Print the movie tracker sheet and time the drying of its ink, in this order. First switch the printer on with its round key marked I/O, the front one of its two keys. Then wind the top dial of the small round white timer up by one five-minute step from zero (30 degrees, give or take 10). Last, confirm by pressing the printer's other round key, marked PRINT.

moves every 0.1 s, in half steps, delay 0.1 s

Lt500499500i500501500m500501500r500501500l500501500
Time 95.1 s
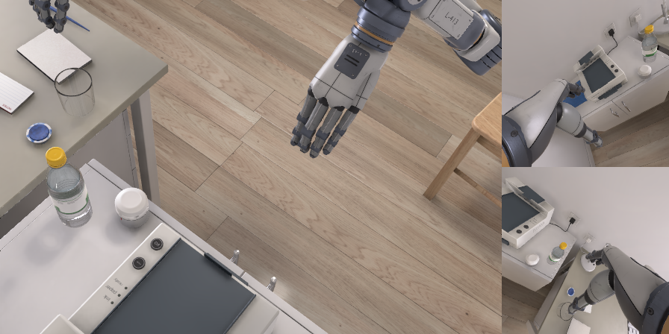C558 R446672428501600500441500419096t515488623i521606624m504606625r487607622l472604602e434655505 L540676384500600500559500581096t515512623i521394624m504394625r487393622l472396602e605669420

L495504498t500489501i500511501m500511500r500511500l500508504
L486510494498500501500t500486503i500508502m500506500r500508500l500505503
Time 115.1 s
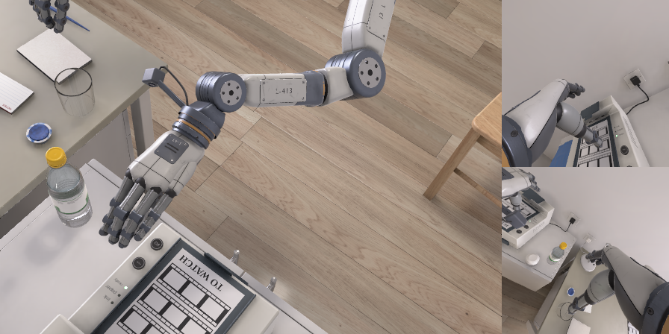C558 R446672428501600500441500419096t515488623i521606624m504606625r487607622l472604602e434655505 L473697350471583452543556571096t515512623i521394624m504394626r488393622l472397603e557691418

hold
hold
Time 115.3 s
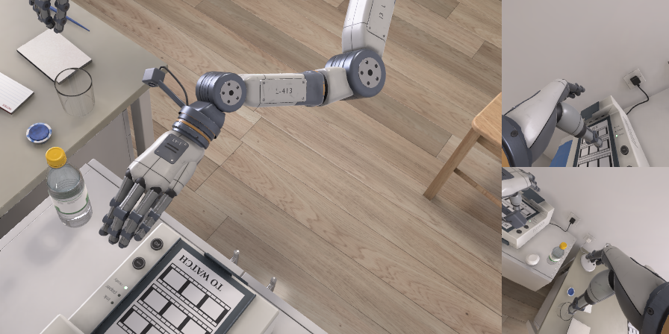C558 R446672428501600500441500419096t515488623i521606624m504606625r487607622l472604602e434655505 L473697350471583452543556571096t515512623i521394624m504394626r488393622l472397603e557691418

hold
hold
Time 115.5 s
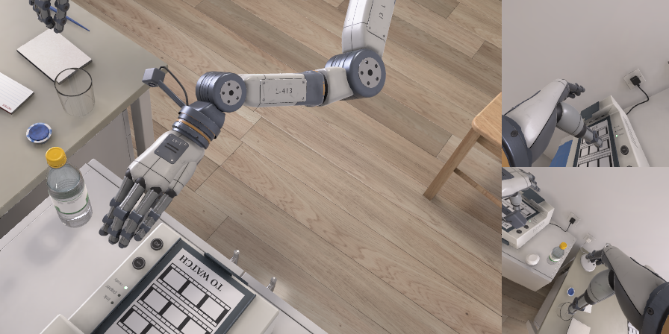C558 R446672428501600500441500419096t515488623i521606624m504606625r487607622l472604602e434655505 L473697350471583452543556571096t515512623i521394624m504394626r488393622l472397603e557691418

hold
hold
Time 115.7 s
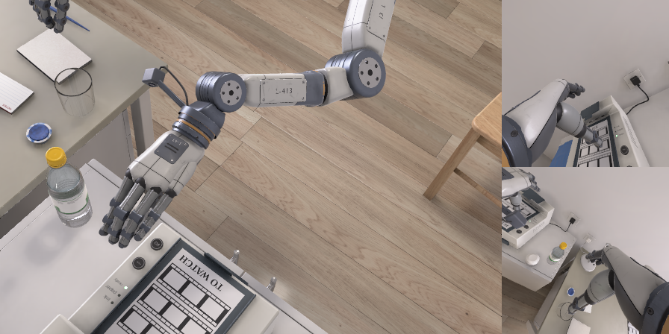C558 R446672428501600500441500419096t515488623i521606624m504606625r487607622l472604602e434655505 L473697350471583452543556571096t515512623i521394624m504394626r488393622l472397603e557691418

hold
hold
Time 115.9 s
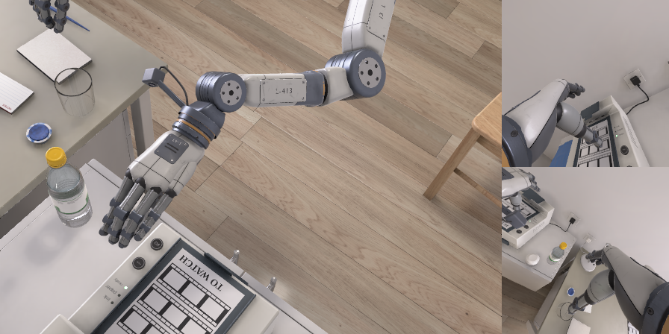C558 R446672428501600500441500419096t515488623i521606624m504606625r487607622l472604602e434655505 L473697350471583452543556571096t515512623i521394624m504394626r488393622l472397603e557691418

hold
hold
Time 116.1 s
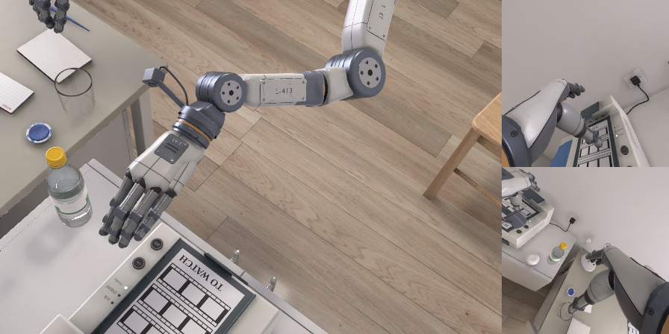C558 R446672428501600500441500419096t515488623i521606624m504606625r487607622l472604602e434655505 L473697350471583452543556571096t515512623i521394624m504394626r488393622l472397603e557691418

done
